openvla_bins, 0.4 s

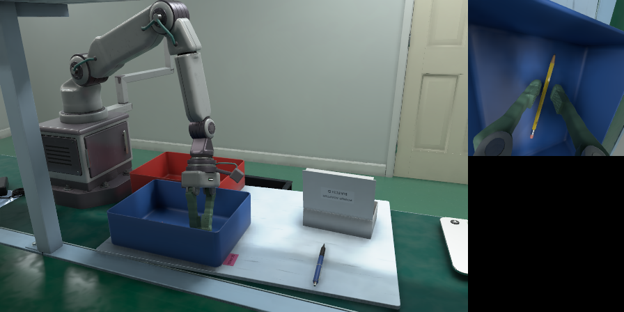R -72 156 836, -1 100 -7, -50 -7 -86, 19. Camera 456, -3 -94 -33

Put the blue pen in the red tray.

138 92 116 114 136 125 92
